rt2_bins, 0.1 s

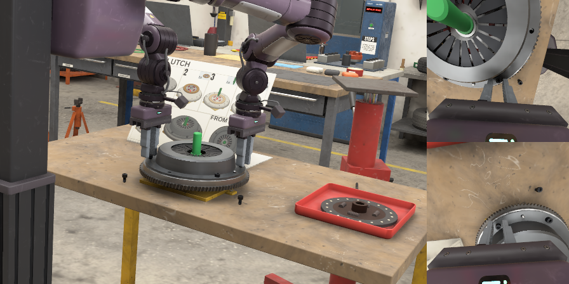R 469 -205 874, 0 0 -100, -100 2 0, 20. L 350 6 873, 0 0 -100, -100 3 0, 20. Base. Camera -868 -918 1296, 83 50 -24, 53 -84 9

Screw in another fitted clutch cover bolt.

0 129 128 128 128 128 170 193 127 128 128 128 128 170 208 128 128 128
